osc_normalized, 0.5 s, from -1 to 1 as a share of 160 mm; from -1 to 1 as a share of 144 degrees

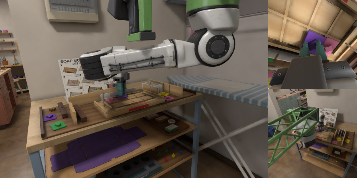R 776 139 911, -7 7 -100, -66 74 10, 23. Base. Camera -27 427 1162, 88 -40 -26, -43 -90 -5

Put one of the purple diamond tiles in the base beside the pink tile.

[-0.006, 0.012, -0.007, 0.000, 0.000, -0.002, 1.00, 0.000, 0.000, 0.000]
